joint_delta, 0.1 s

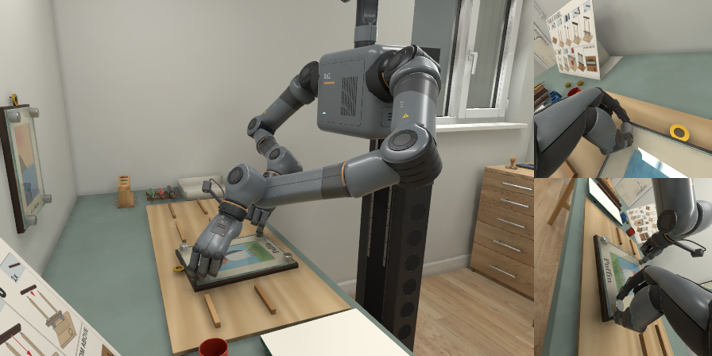R joints 30 46 -86 122 -11 -57 51, 386 5 45, 26 -10 -96, 63 78 8, 7, tips 16 30 123, 25 63 124, 6 43 72, -13 41 63. L joints 35 48 -66 99 15 -74 124, 592 188 42, 17 -22 -96, -65 -76 6, 8, tips 17 -29 123, 25 -62 125, 6 -44 72, -13 -40 64. Torso joints 729. Base. Camera 735 886 425, -38 -89 -23, -92 39 0

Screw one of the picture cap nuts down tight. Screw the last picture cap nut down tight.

R432435575488533372637493t503509498i499491497m500500498r500500498 L550538444500530582281492t501489497i499511497m500500497r500500497 B500500500
